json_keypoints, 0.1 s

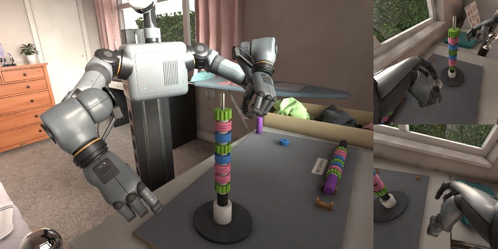R 739 -278 172, -16 39 -91, 98 18 -9, 30, tips 17 14 108, 27 78 109, 6 44 74, -13 40 67. L 614 82 260, -18 -38 -91, -97 24 9, 7, tips 17 -29 108, 25 -61 109, 6 -44 67, -13 -42 59. Base. Camera 1146 -368 489, -85 40 -34, 44 89 -5
{"right": {"points": [757.7, -324.6, 280.5, 714.4, -282.5, 173.9, 762.9, -273.5, 169.2], "thumb": [16.7, 14.5, 108.0], "index": [26.8, 77.6, 109.1], "middle": [5.6, 43.5, 74.5], "ring": [-13.1, 40.1, 66.8]}, "left": {"points": [635.6, 127.5, 368.7, 600.9, 85.7, 260.8, 627.1, 79.1, 258.4], "thumb": [17.1, -29.0, 108.0], "index": [25.2, -61.2, 109.1], "middle": [5.6, -44.1, 66.8], "ring": [-13.4, -41.9, 58.9]}, "base": [0.0, 0.0, 0.000]}

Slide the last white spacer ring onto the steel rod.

{"right": {"points": [757.6, -324.9, 280.5, 714.2, -282.8, 173.9, 762.8, -273.7, 169.3], "thumb": [16.8, 13.7, 108.0], "index": [26.4, 77.6, 109.2], "middle": [5.6, 44.2, 74.1], "ring": [-13.3, 40.1, 66.9]}, "left": {"points": [661.7, 96.8, 400.0, 631.8, 52.4, 292.2, 651.3, 48.1, 290.4], "thumb": [17.5, -32.7, 106.7], "index": [24.7, -56.8, 107.2], "middle": [5.6, -44.1, 65.8], "ring": [-13.3, -42.1, 58.7]}}
